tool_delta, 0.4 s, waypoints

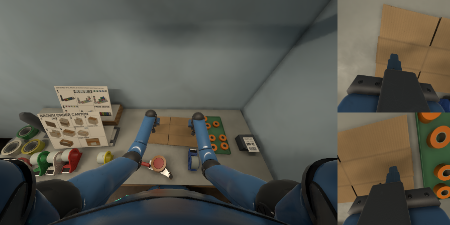R 199 826 482, 2 97 23, 99 0 -11, 0. L -116 832 511, 2 97 24, 100 0 -8, 0. Base. Head 0 52. Camera 904, 0 79 61, 100 0 0

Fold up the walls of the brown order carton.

R501503507500501498501 L500500500 B500500500
